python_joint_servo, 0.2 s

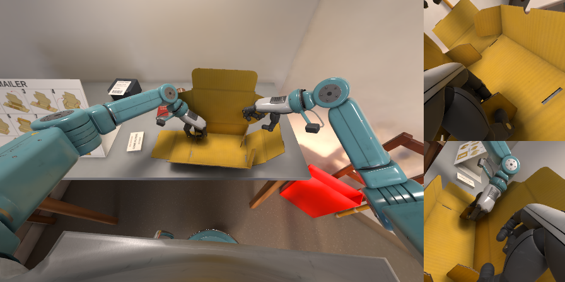R joints 44 32 -28 104 73 -77 -28, 500 -122 159, 6 19 -98, 38 90 19, 25, tips 17 19 106, 16 75 107, 6 43 74. L joints 72 24 -81 60 107 -63 -69, 528 93 25, -6 0 -100, 6 100 0, 0, tips 24 -34 106, 20 -48 105, 6 -45 62. Torso joints 290. Base. Head 4 55. Camera 144 5 554, 57 4 -82, 7 -100 0
right.servo_j([0.777, 0.557, -0.488, 1.811, 1.268, -1.338, -0.482])
right.gripper.move(0.025)
right.move_thumb(0.017, 0.019, 0.106)
right.move_index(0.016, 0.075, 0.107)
right.move_middle(0.006, 0.043, 0.074)
left.servo_j([1.262, 0.411, -1.408, 1.044, 1.867, -1.096, -1.200])
left.gripper.move(0.000)
left.move_thumb(0.024, -0.034, 0.106)
left.move_index(0.020, -0.048, 0.105)
left.move_middle(0.006, -0.045, 0.062)
torso.move(0.290)
base.move(0.000, 0.000, 0.000)
head.move(0.069, 0.961)

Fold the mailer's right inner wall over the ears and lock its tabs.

right.servo_j([0.633, 0.661, -0.376, 1.947, 1.185, -1.265, -0.233])
right.move_thumb(0.017, 0.018, 0.106)
left.servo_j([1.242, 0.388, -1.409, 0.991, 1.873, -1.101, -1.243])
left.move_thumb(0.019, -0.044, 0.099)
left.move_index(0.023, -0.033, 0.096)
left.move_middle(0.006, -0.045, 0.063)
torso.move(0.289)
